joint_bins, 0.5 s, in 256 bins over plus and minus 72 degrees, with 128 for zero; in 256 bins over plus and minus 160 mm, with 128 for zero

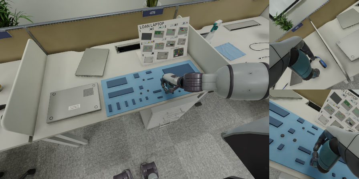R joints 70 81 -86 131 18 -49 82, 506 -324 807, 1 9 -100, 100 -2 1, 0, tips 25 46 130, 28 68 132, 9 54 90. L joints 89 115 -75 124 85 -43 15, 460 601 1066, 0 0 -100, -100 -1 0, 20, tips 21 -30 153, 22 -86 154, 9 -54 93. Torso joints 484. Base. Head -17 58. Camera 179 -20 1434, 51 -15 -85, -29 -96 0

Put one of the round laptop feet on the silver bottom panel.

121 147 129 116 128 161 124 9 128 124 130 127 133 130 128 128 130 128 128 128 128 128 128 128 42 128 128 128 128 128 128 128 128 128 128 128 128 128 128 128
